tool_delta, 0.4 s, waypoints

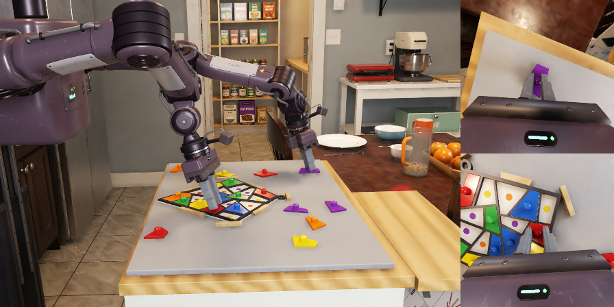R -47 405 972, 29 95 -10, -31 0 -95, 21. L 232 411 1258, 29 95 9, 28 1 -96, 13. Base. Camera 443, -1 28 96, 100 2 0

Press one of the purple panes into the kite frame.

R505501486 L505500485500500500487 B500500500
